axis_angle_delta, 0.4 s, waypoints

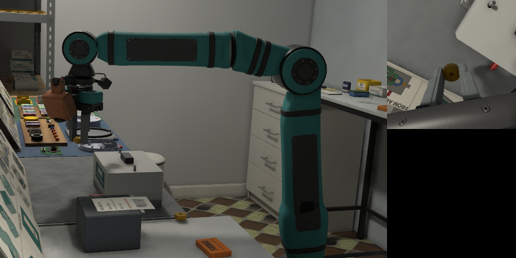R 664 -65 131, 0 0 -100, -78 62 0, 24. Base. Camera 708 1407 465, -22 -95 -20, -98 21 6

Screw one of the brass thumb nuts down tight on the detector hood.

position: -5.3 -0.9 2.0; rotation: 0.00 0.00 1.00 49.3; gripper: 0.0
base: 0.0 0.1 0.0
